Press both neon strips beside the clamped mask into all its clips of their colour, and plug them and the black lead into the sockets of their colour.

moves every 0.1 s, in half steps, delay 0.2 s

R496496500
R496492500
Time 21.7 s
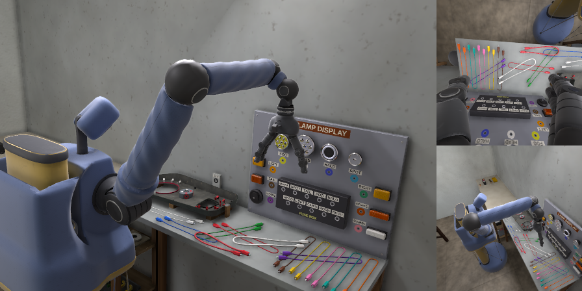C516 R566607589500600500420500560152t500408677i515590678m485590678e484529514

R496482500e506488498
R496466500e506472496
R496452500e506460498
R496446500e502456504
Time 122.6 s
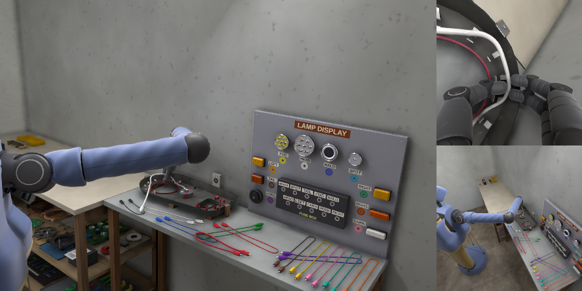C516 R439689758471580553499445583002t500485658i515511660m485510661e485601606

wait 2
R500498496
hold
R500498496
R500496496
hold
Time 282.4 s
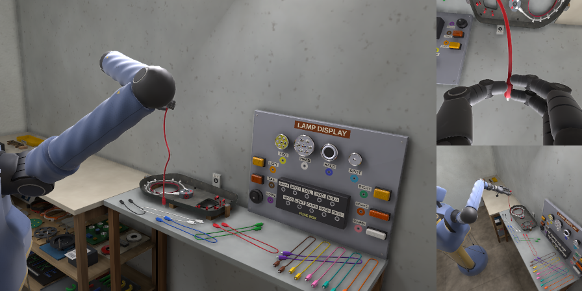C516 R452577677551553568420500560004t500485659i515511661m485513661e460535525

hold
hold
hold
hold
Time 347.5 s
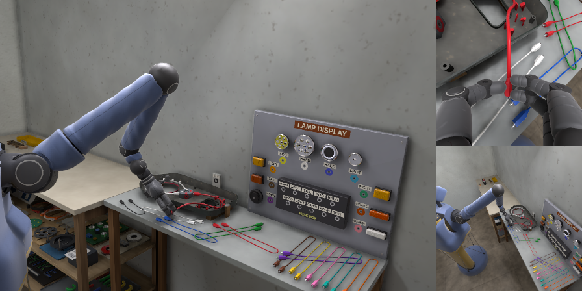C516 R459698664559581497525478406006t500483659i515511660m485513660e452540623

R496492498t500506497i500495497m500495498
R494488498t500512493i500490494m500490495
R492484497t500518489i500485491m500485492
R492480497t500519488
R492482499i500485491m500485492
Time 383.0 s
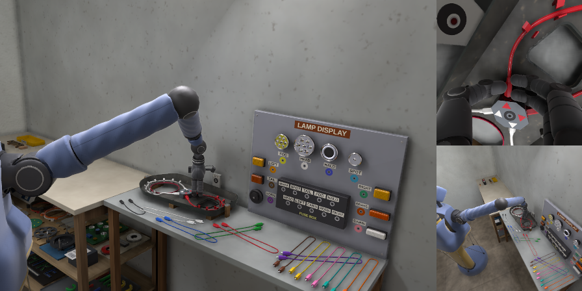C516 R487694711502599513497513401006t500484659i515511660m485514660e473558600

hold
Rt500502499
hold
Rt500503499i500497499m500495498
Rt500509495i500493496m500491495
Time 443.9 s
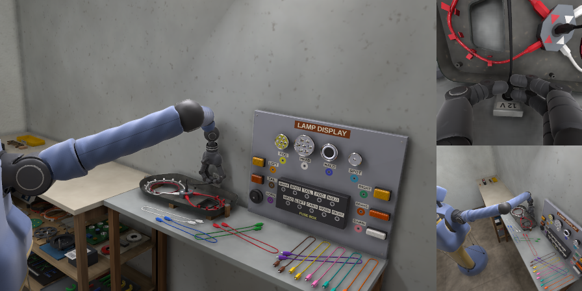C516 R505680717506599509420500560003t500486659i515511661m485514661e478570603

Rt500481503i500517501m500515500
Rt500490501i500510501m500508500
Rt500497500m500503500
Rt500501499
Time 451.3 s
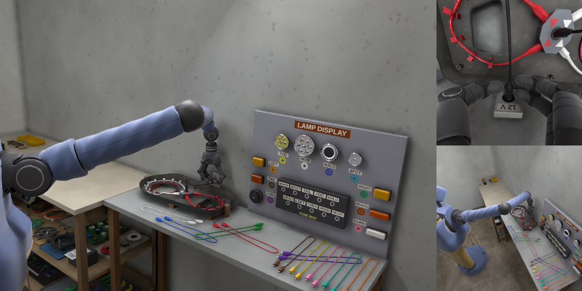C516 R504680716506599509420500560020t500478658i515520660m485521660e478570602

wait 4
R500500498
R500502500
R500500500
hold
hold
hold
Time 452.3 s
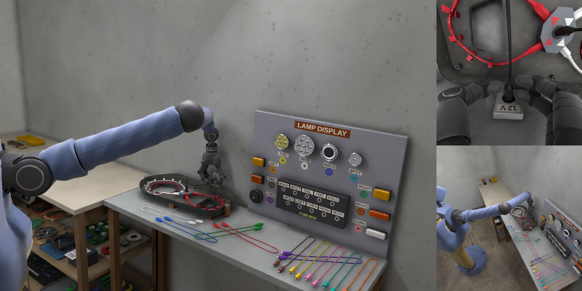C516 R504681716506599509420500560020t500478658i515520660m485521660e478571603

Rt500506500i500496500m500496500
Ri500495500m500495500
Rt500506500i500495500m500495500
Rt500504500i500495500m500495500
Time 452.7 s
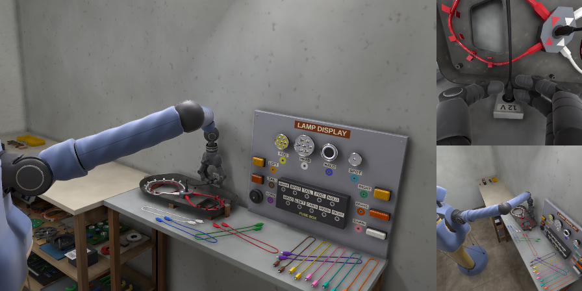C516 R504681716506599509420500560016t500481659i515519660m485519660e478570603

Ri500495500m500495500
Rt500497500i500495500m500500499
Ri500495500m500501500
Ri500495500
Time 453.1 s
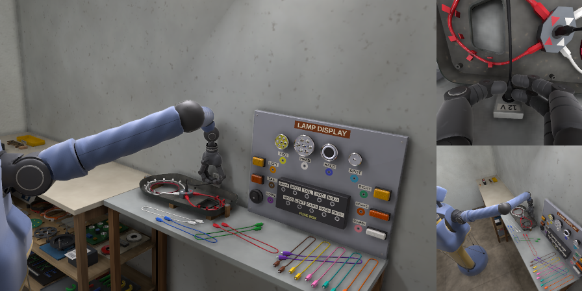C516 R504680716506599509420500560007t500485659i515513660m485515661e478570603

Rt500502499i500500499m500498499
Rt500503499i500500499
hold
hold
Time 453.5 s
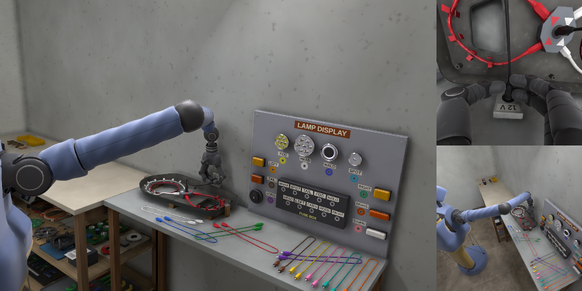C516 R504681716506599509420500560007t500483658i515510660m485515660e478570603

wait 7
R498494496
hold
R496492498
R496492498
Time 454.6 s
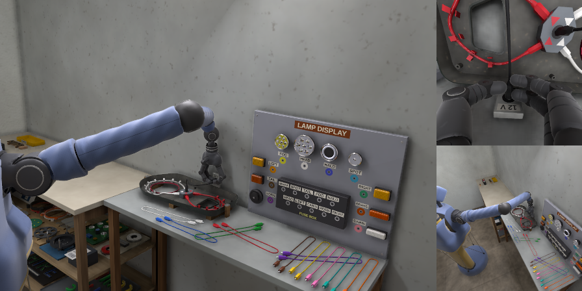C516 R504680716506599509420500560006t500484658i515510660m485515660e478570603

hold
R498494496
hold
hold
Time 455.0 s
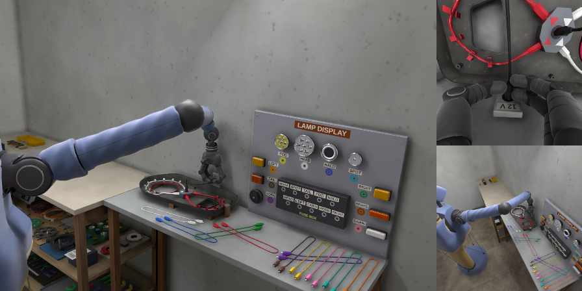C516 R504680716506599509420500560006t500484658i515510660m485515660e478570603

hold
Rt500503499i500498499m500497499
Rt500507496i500495497m500494497
Rm500493497
Rt500508496i500495497m500492497
Ri500494497
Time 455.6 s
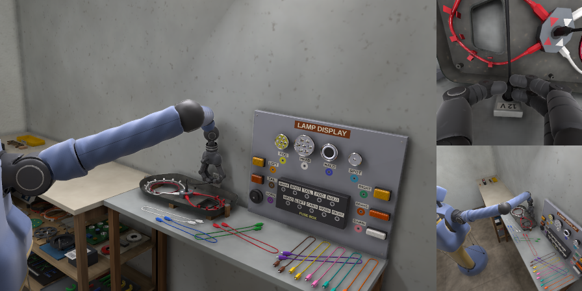C516 R504680716506599509420500560005t500485658i515510659m485515660e478570603

Rt500509495m500491496
Rt500509495i500493497m500491496
Rt500510495
R498496498t500510494i500492496m500490495
R500496500t500511494
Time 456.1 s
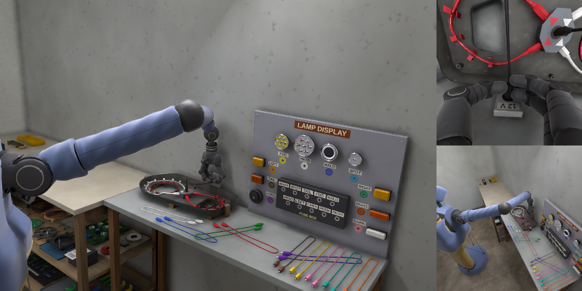C516 R504680716506599509420500560004t500485659i515509660m485515660e478570603

R504496504t500512493i500491495m500489495
R506496506
R505496508m500488494
R507496509t500513492i500490494
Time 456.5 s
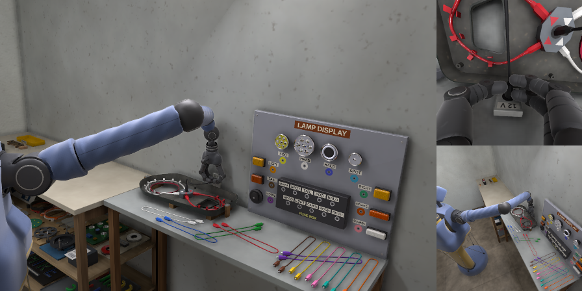C516 R505680716506599509420500560004t500485659i515509660m485515660e478570603

R509496511i500489494m500487494
Rt500514491
Ri500488493m500487494
hold
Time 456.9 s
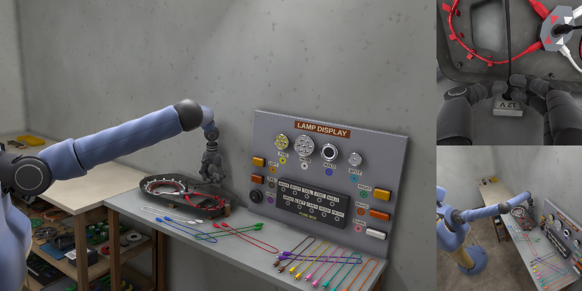C516 R505680717506599509420500560004t500485659i515510661m485514660e477570604

Rt500516490i500487492m500486493
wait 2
R504496502t500517489i500486491m500484492
R502496500
R500496498
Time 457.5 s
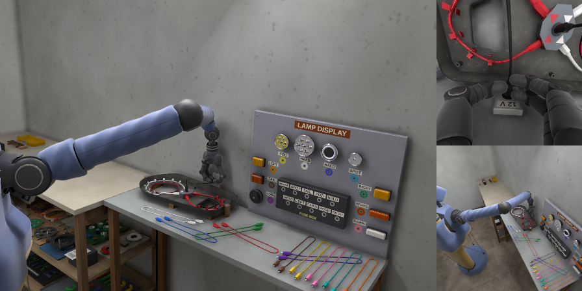C516 R505680717506599509420500560004t500485659i515510661m485514660e477570605

R498496498t500518487i500485490m500483491
hold
R498496498
hold
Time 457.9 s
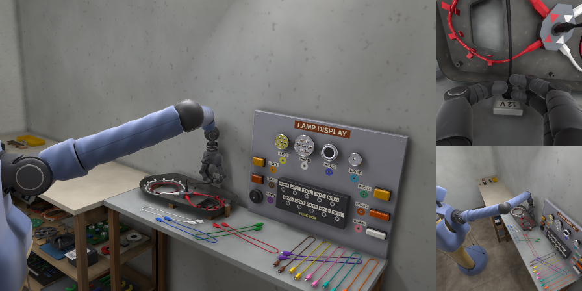C516 R505680717506599509420500560004t500485659i515510661m485514660e478570604

hold
Rt500516489i500487491m500486492
Rt500505495i500500496m500497497
Rt500490498i500513498m500509499
Rt500485501i500513499m500514500
Rt500482503i500518501m500516501
Rt500490502i500511501m500514501
Rt500497500m500509500
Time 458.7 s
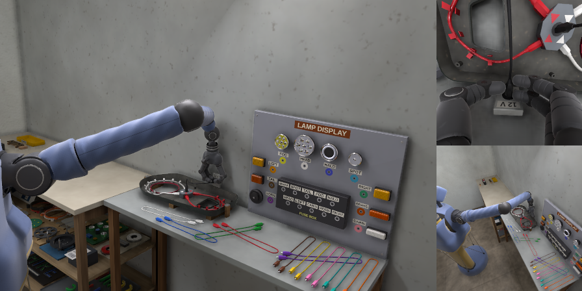C516 R505680717506599509420500560018t500478658i515518659m485520659e478570604

Rt500501499i500502500m500504500
Rm500498500
Rm500496500
Rm500496500
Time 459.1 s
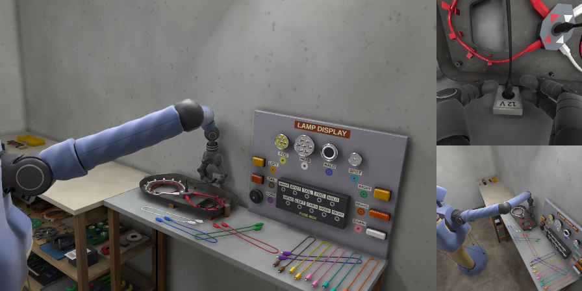C516 R505680717506599509420500560039t500469659i515529660m485533660e478570604

hold
hold
hold
R496494496
R496490494
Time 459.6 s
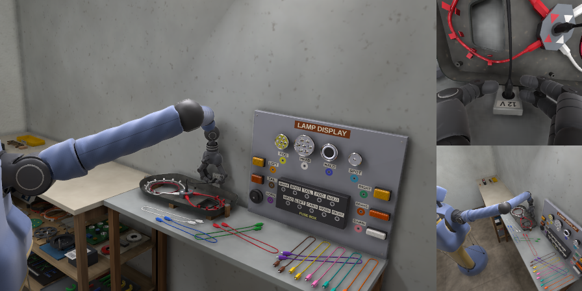C516 R505680717506599509420500560037t500470659i515529660m485529660e478570604

R496484494
R494474494
R492470493
R494474494
